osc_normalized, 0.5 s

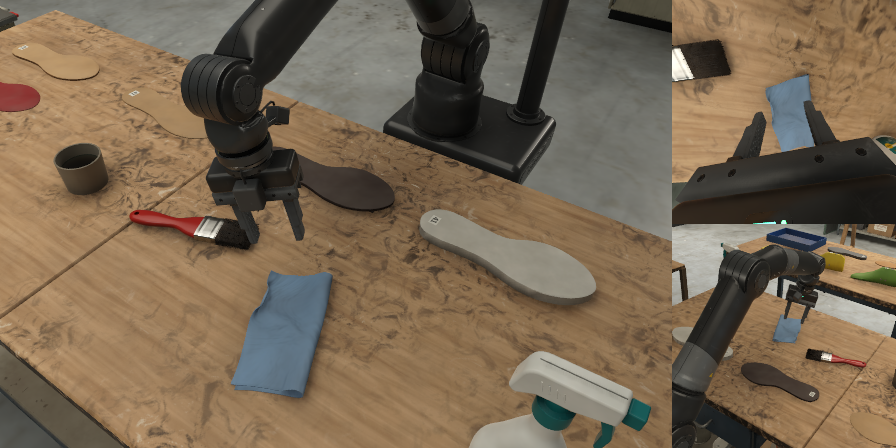R 707 44 109, -9 17 -98, -47 86 19, 55. Camera 1116 432 653, -59 -41 -69, -57 82 0

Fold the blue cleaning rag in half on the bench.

[-0.078, 0.014, 0.060, -0.092, -0.048, 0.012, -0.01]
